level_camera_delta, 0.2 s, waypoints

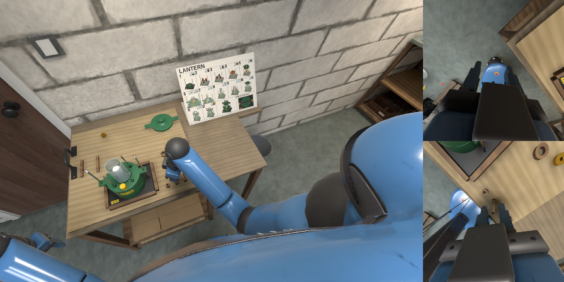R -151 712 310, -20 98 4, 17 0 99, 26. L -538 733 38, -8 100 3, 52 1 85, 54. Base. Camera 815, 0 83 56, 100 0 0

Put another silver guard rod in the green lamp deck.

R500499500500500500474 L500500500 B500500500
